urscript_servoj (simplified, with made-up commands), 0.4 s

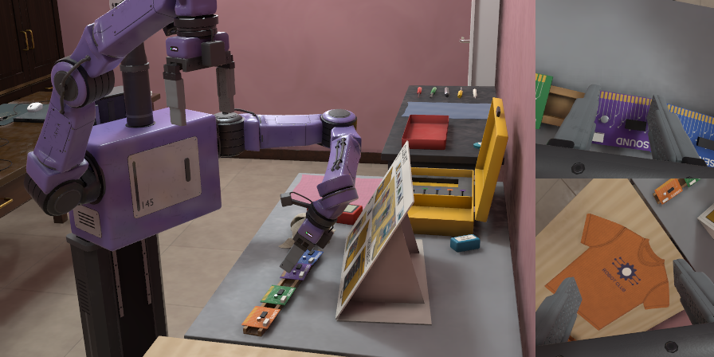R joints 153 1 15 37 61 -158 78, 513 -202 488, 0 0 -100, 0 100 0, 94. L joints 89 56 81 113 -29 -105 113, 360 159 41, -49 -24 -84, -45 90 1, 50. Torso joints 641. Base. Camera 1387 -945 756, -67 67 -32, 72 69 -4
right: servoj([2.6642, 0.0129, 0.2582, 0.6400, 1.0587, -2.7629, 1.3643])
right: rq_move(0)
left: servoj([1.5545, 0.9775, 1.4173, 1.9677, -0.5008, -1.8261, 1.9730])
left: rq_move(120)
set_torso([0.641])
set_base([0.000, 0.000, 0.0000])

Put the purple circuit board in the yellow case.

right: servoj([2.6597, 0.0130, 0.2583, 0.6350, 1.0630, -2.7677, 1.3682])
left: servoj([1.5370, 0.9557, 1.4072, 1.9487, -0.5236, -1.8025, 1.9505])
set_base([0.000, 0.000, -0.0003])
